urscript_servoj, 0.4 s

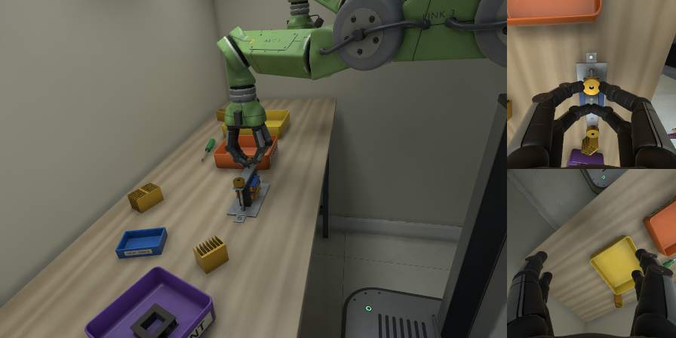R joints 36 -21 94 43 115 154 22, 408 -431 229, 0 0 -100, 55 84 0, 126, tips 18 -74 147, 18 74 147, -18 74 147, -18 -74 147. L joints -29 -15 88 17 33 -112 64, 462 6 92, 0 7 -100, -100 1 0, 17, tips 19 16 146, 18 -17 146, -18 -5 141, -18 5 142. Torso joints 773. Base. Camera 212 621 435, 32 -81 -49, -95 -31 -11
servoj([0.6197, -0.3748, 1.6342, 0.7479, 2.0022, 2.6904, 0.3884]) # right
rq_move(0) # right
set_thumb([0.018, -0.074, 0.147]) # right
set_index([0.018, 0.074, 0.147]) # right
set_middle([-0.018, 0.074, 0.147]) # right
set_ring([-0.018, -0.074, 0.147]) # right
servoj([-0.5029, -0.2556, 1.5290, 0.2919, 0.5712, -1.9490, 1.1225]) # left
rq_move(220) # left
set_thumb([0.019, 0.016, 0.146]) # left
set_index([0.018, -0.017, 0.146]) # left
set_middle([-0.018, -0.005, 0.141]) # left
set_ring([-0.018, 0.005, 0.142]) # left
set_torso([0.773])
set_base([0.000, 0.000, 0.0000])

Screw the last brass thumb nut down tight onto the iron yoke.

servoj([-0.5010, -0.2497, 1.4247, 0.4470, 0.5689, -1.9354, 0.1567]) # left
rq_move(250) # left
set_thumb([0.019, -0.010, 0.132]) # left
set_index([0.018, 0.021, 0.125]) # left
set_middle([-0.018, 0.019, 0.126]) # left
set_ring([-0.018, -0.020, 0.126]) # left
